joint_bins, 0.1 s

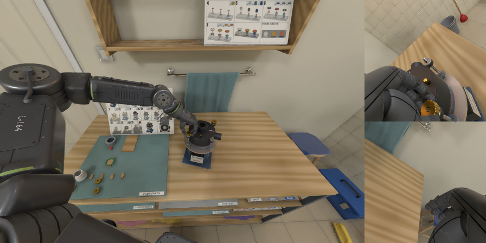R joints 27 106 -4 120 97 -70 29, 419 -384 383, 0 0 -100, 100 0 0, 81, tips 13 -10 103, 18 89 104, 3 90 105, -11 90 102, -24 88 86. L joints 115 49 -121 111 112 -38 -18, 483 111 225, 0 1 -100, -38 93 1, 14, tips 14 -27 104, 22 -55 105, 3 -53 105, -9 -34 51, -18 -34 45. Torso joints 718. Base. Head 18 42. Camera 133 25 615, 71 23 -67, 31 -95 0

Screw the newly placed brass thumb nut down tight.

127 128 129 128 128 128 128 255 128 128 128 128 128 128 128 128 128 128 128 128 128 128 128 124 128 132 124 134 124 116 2 128 128 128 128 128 128 128 128 128 128 128 128 128 128 127 128 128 128 128 128 128
